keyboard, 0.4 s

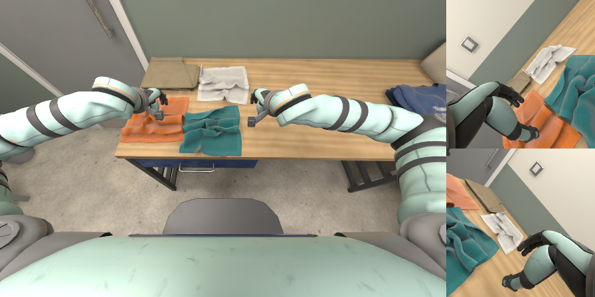R 110 385 347, -3 98 21, -16 -22 96, 50, tips 12 8 105, 18 70 105, 3 70 105. L -208 394 353, 1 99 13, -7 13 -99, 50, tips 12 -8 105, 18 -70 106, 3 -71 105. Base. Head 0 57. Camera 1383, 0 89 46, 100 0 0

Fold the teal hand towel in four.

R> a24 f47 s23 i1 e3 L> d14 f44 s20 k1 q1
